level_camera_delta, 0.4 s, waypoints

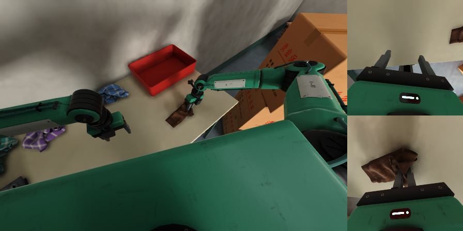R 104 660 435, -24 96 -15, 80 28 53, 11. L -235 474 178, 0 100 -1, 92 0 39, 79. Base. Head -14 60. Camera 683, 0 87 50, 100 0 0

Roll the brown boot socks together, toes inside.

R498497498504498493494 L500500500 B500500500
